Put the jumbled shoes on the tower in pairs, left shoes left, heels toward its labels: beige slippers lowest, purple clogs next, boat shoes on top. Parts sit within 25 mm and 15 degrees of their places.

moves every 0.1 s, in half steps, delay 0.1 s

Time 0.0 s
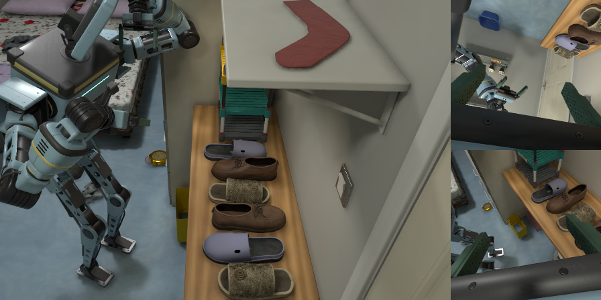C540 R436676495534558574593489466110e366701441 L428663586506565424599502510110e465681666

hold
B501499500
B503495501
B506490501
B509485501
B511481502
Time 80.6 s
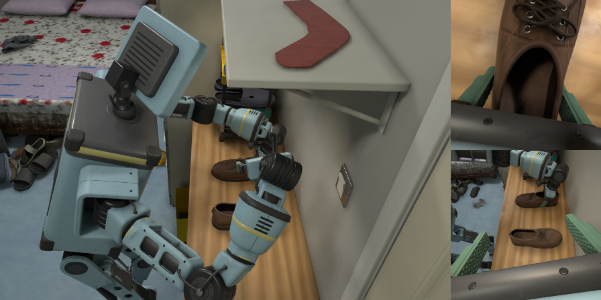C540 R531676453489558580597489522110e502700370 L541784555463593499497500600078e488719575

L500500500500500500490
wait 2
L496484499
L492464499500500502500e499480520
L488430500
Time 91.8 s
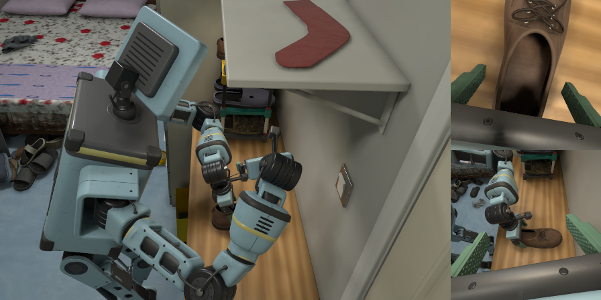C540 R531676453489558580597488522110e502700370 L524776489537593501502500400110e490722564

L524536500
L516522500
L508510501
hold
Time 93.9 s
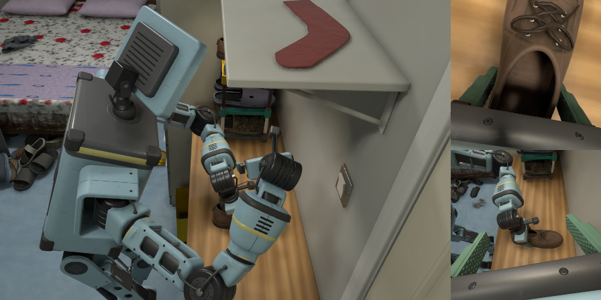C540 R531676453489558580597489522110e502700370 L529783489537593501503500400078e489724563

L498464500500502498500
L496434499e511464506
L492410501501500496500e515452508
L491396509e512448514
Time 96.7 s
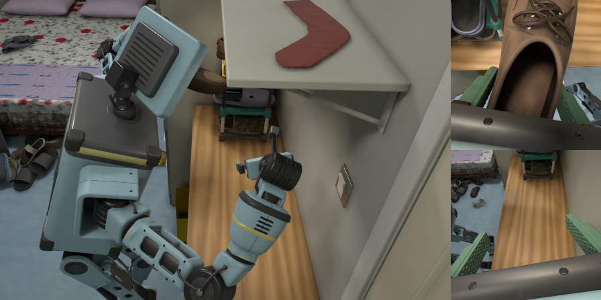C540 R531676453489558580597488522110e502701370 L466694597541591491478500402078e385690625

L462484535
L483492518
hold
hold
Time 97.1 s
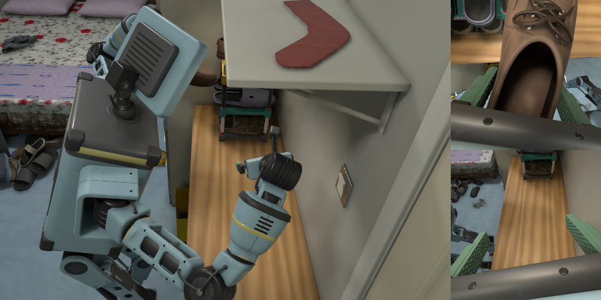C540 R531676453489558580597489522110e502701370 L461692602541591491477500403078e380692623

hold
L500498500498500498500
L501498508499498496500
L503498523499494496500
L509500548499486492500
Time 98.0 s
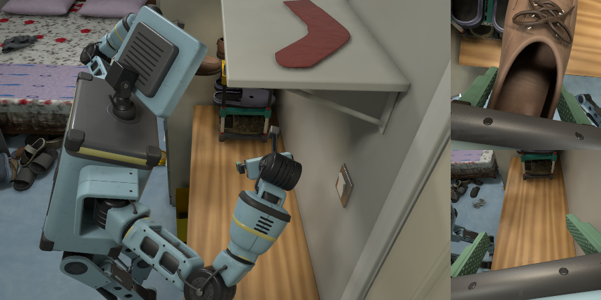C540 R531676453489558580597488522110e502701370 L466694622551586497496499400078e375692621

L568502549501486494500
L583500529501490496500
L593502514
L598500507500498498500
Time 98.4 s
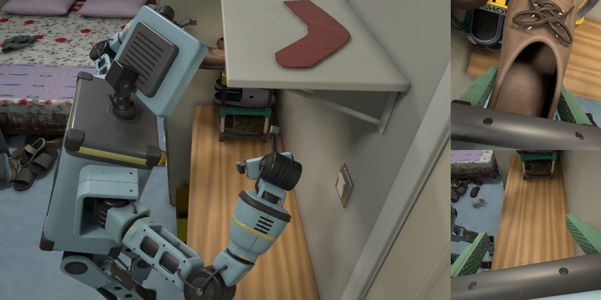C540 R531676453489558580597489522110e502700370 L482695630552585502504499400078e388690626

L599500503500498500500
L599500503
L601502503500498500500
L601502503
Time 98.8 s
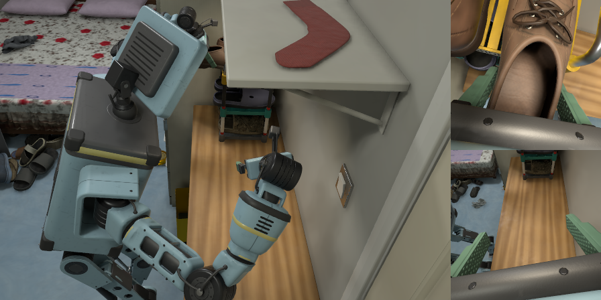C540 R531676453489558580597489522110e502700370 L503696631551586502506499400078e409690630

L599500503500498500500
L591500502e586494493
L579502500500498498500
L557502500502498498500
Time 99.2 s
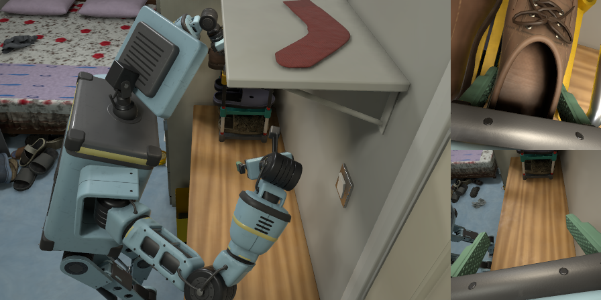C540 R532676453489558580597489522110e502701370 L522698632550587503507499400078e428690629

L533506499500498500500
L514506498500500500500
L506504499500500500500
L502502498500500500517
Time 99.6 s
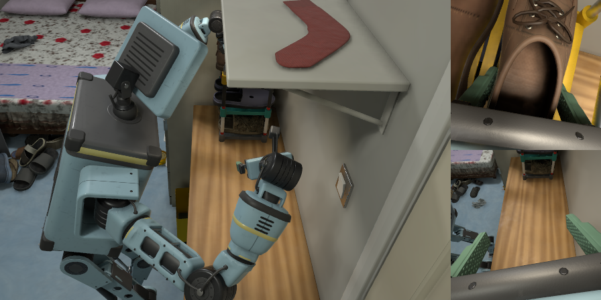C540 R531676453489558580597489522110e502701370 L527699632549587503508499400078e432690628

hold
hold
L500500500
hold
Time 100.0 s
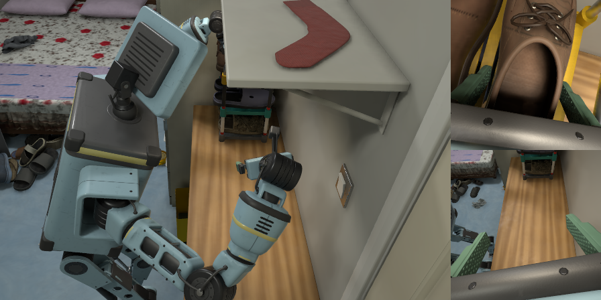C540 R531676453489558580597489522110e502701370 L527699632549587503508499400095e432690628

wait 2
L484496500500500502500
L464492499
L434482498502500502500
L407478498501500504500
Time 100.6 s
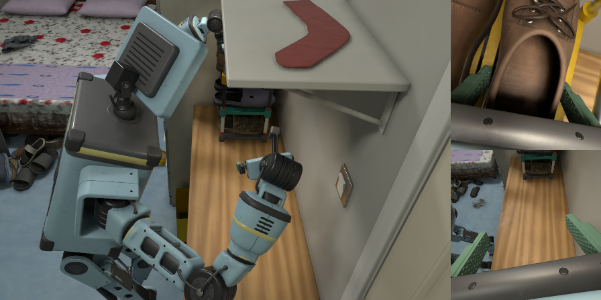C540 R531676453489558580597489522110e502701370 L522698632549587503508499400095e427690629

L393472498
L389474497499500504505
L389476497
L391478496499502504507
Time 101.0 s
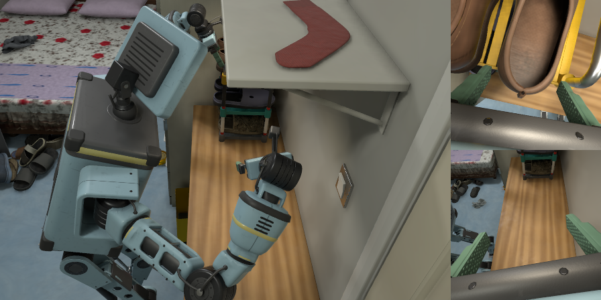C540 R531676453489558580597489522110e502701370 L499692631547588504508500400100e408690630

L393482496500502502500
L401486497500500500503
L426490497
L454494497
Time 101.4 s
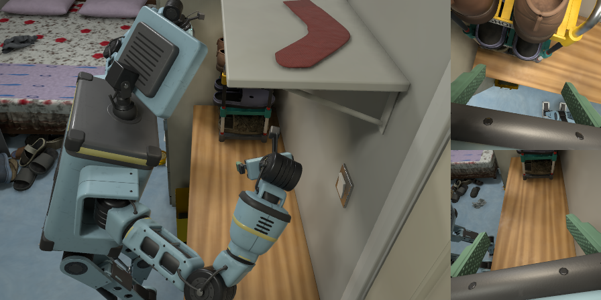C540 R531676453489558580597489522110e502701370 L478688630547588504508500400110e391690627

L480498499e488508498
L494500501
hold
hold
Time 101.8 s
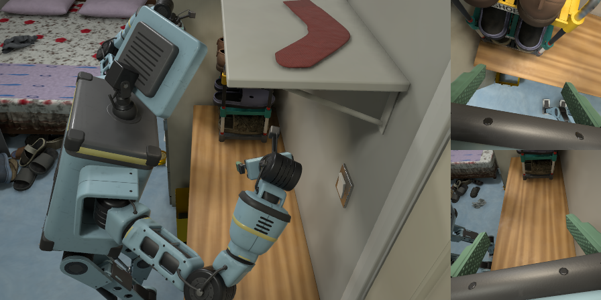C540 R531676453489558580597489522110e502701370 L473688630547588504508500400110e390691627

hold
hold
hold
hold
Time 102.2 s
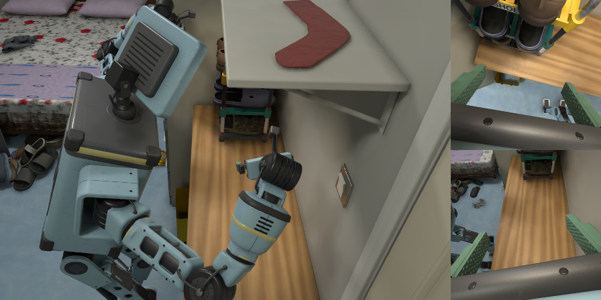C540 R531676453489558580597489522110e502701370 L473688630546589504508500400110e390691627

hold
hold
hold
hold
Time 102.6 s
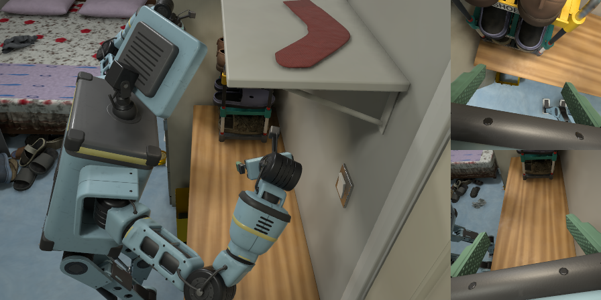C540 R531676453489558580597489522110e502700370 L473688630546589504508500400110e390691627

done
